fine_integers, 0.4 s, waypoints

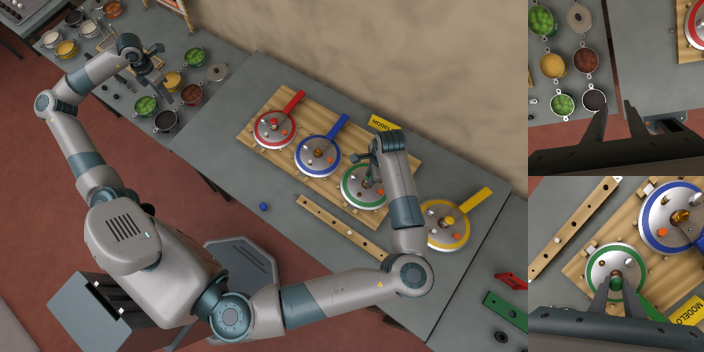R 671 -304 943, 0 -1 -100, 80 60 -1, 28. L 475 501 1030, 1 -1 -100, -1 -100 1, 38. Base. Camera 216 -345 1961, 22 32 -92, 61 -78 -12
67095,-30379,94318,-14035,-28087,106,2763,47491,50088,102962,31278,-182,167,3760,0,0,0

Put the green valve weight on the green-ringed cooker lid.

67078,-30387,92873,-14046,-28094,80,3,47479,50071,102972,31272,-181,170,3760,2,2,-3
